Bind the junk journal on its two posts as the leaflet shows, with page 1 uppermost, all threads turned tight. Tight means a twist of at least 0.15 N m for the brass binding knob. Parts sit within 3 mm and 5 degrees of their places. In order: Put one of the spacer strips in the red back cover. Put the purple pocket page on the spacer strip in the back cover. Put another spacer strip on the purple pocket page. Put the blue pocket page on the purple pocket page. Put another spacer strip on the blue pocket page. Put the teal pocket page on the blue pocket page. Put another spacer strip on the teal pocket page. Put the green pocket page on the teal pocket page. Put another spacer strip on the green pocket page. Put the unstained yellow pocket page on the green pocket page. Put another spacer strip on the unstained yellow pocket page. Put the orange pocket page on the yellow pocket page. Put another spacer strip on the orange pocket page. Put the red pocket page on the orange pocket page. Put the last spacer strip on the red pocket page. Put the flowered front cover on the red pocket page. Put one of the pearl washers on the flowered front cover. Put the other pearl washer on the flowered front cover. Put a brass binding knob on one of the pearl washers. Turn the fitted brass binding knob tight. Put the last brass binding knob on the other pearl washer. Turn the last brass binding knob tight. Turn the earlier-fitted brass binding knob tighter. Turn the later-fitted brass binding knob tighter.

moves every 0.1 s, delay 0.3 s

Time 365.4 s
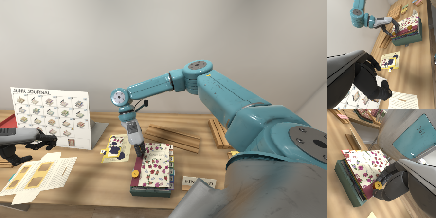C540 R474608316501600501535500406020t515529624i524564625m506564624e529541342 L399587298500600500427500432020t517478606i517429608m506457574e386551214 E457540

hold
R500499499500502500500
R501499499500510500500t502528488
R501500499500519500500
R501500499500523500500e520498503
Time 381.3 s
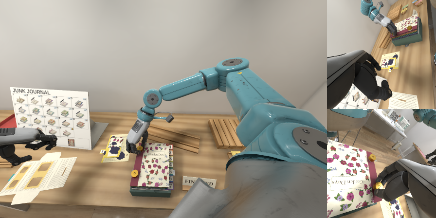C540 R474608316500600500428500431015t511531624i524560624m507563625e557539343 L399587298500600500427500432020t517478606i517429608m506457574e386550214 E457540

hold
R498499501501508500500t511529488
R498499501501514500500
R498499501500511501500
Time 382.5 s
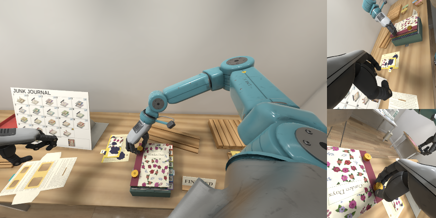C540 R474609316500600500417500444015t510531624i524559624m507563625e559538342 L399588298500600500427500432020t517478606i517429608m506457574e386551214 E457540

hold
Rt517530487
hold
Rt512522492i498492497m499489495
Rt503507499i499498499m500497499
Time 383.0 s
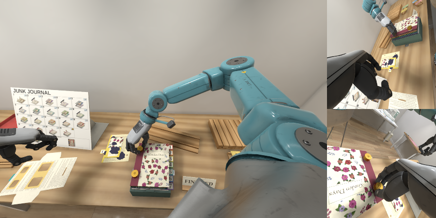C540 R474609316500600500418500443016t511531624i524560624m506563625e559538342 L399588298500600500427500432020t517478606i517429608m506457574e386551214 E457540

Rt500499500i500501500m500501500
Rt500499500i500501500m500501500
Rt501499500i500502500m500502500
Rt501498500i500502500m500502500
Rt502494500i500507500m500506500
Rt504491500i500511501m500507500
Rt504494500i500508501m500505500
Rt503498500
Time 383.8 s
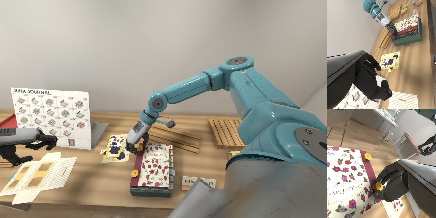C540 R474609316500600500417500444021t510528624i524562624m506566625e560538342 L399588298500600500427500432020t517478606i517429608m506457574e386551214 E457540

hold
hold
R499497500500498500500t501502500i500499500
R498493501500495500500m500499500
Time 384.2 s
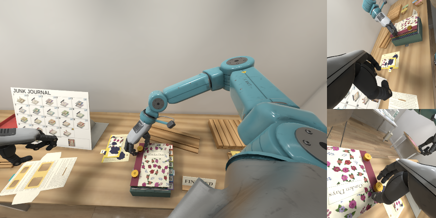C540 R474609316500600500417500444036t514521624i524572625m506572625e560538342 L399588298500600500427500432020t517478606i517429608m506457574e386551214 E457540

R498488501500488500500
R499484499500481500500
R500483495500475500500
R500485490500471500500
R499491481500470500500e474497503
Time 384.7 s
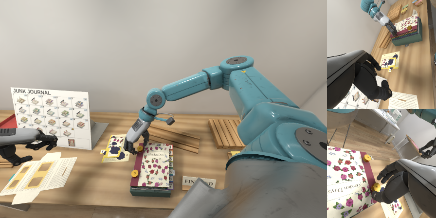C540 R474606317500600500423500437034t515522624i524571625m506572625e558538342 L399588298500600500427500432020t517478606i517429608m506457574e386551215 E457540

R498497473500470499500
R498500470500470499500
R499501469500470500500
R499501470500471500500
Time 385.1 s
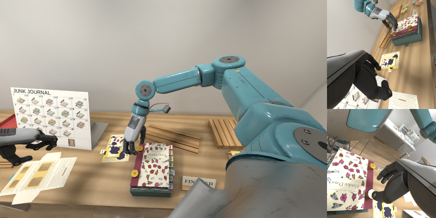C540 R474600312500600500454500411034t515522624i524571625m506571625e551537343 L399587298500600500427500431020t517478606i517429608m506457574e386551214 E457540

R499501472500473500500e466499496
R499504478499479500500
R499509485499485500500
R500514492500492499500
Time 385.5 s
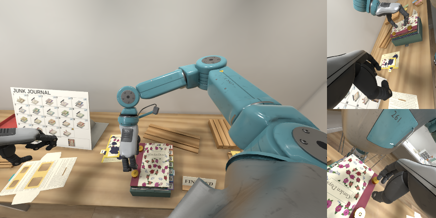C540 R473600299500600501497501400034t515523624i524571625m506571625e536538343 L399587298500600500427500432020t517478606i517429608m506457574e386551214 E457540

R500516498
R500515500500500500500
R500512500
R500507500
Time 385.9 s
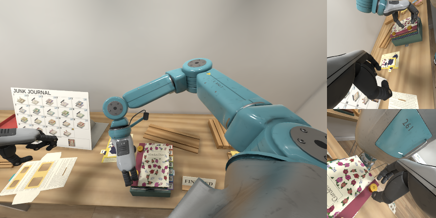C540 R473604292501600500521500402034t515523624i524571625m506571625e527540342 L399588298500600500427500432020t517478606i517429608m506457574e386551215 E457540

hold
hold
hold
R501500500t500504500i500494500m500495500
